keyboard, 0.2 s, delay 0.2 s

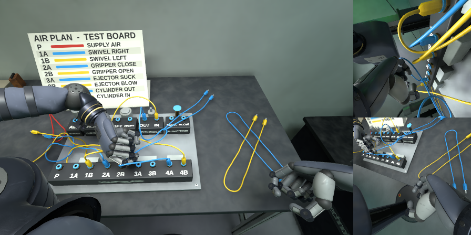R 209 373 95, -64 55 -54, -23 53 82, 13, tips 17 27 107, 18 67 107, 6 43 75, -10 40 66, -21 39 59. L -100 418 249, 88 48 5, -5 -2 100, 14, tips 17 -27 107, 17 -68 108, 6 -44 74, -10 -40 66, -22 -39 60. Base. Head 26 49. Camera 526, 0 75 66, 100 0 0

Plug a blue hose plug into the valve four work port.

R> x1 L> a3 r4 w15 q5 j1
